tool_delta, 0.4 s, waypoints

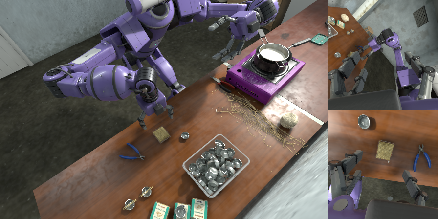R -103 682 437, 0 100 0, -82 0 -57, 110. L 153 430 594, -83 14 -55, -32 -92 24, 110. Camera 801, -8 81 58, 100 10 0

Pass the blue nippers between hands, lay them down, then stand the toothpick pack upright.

R499500497500499501500 L500500500499500500500
